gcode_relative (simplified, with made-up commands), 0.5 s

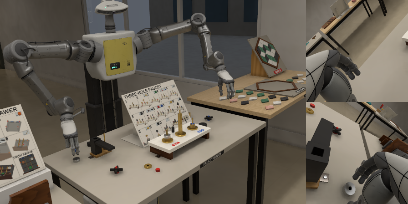R 381 -502 55, 0 0 -100, 91 -41 0, 48, tips 13 18 134, 26 82 135, 6 82 135, -11 43 71. L 641 383 172, 0 0 -100, -97 26 0, 61, tips 12 -12 134, 25 -90 135, 7 -90 135, -11 -43 71. Base. Camera 1692 -1121 717, -72 63 -30, 67 74 -6

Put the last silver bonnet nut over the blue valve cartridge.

T1 G91 G1 X12.3 Y-5.2 Z-14.8 A0.0 B0.0 C0.0 S47.8
T2 G91 G1 X0.0 Y0.0 Z0.0 A0.0 B0.0 C0.0 S61.2
